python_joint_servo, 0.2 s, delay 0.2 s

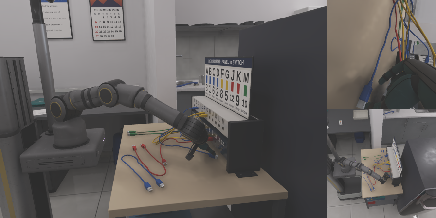R joints 34 67 4 49 -125 -75 9, 625 -165 30, 70 14 -70, -20 98 0, 25, tips 13 13 104, 13 65 105, 6 37 62. Torso joints 482. Base. Camera 352 -933 394, 12 97 -23, 99 -13 -3
arm.servo_j([0.599, 1.169, 0.077, 0.852, -2.184, -1.305, 0.163])
arm.gripper.move(0.025)
arm.move_thumb(0.013, 0.013, 0.104)
arm.move_index(0.013, 0.065, 0.105)
arm.move_middle(0.006, 0.037, 0.062)
torso.move(0.482)
base.move(0.000, 0.000, 0.000)

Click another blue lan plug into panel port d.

arm.servo_j([0.581, 1.235, 0.074, 0.768, -2.181, -1.304, 0.182])
arm.move_index(0.013, 0.066, 0.105)
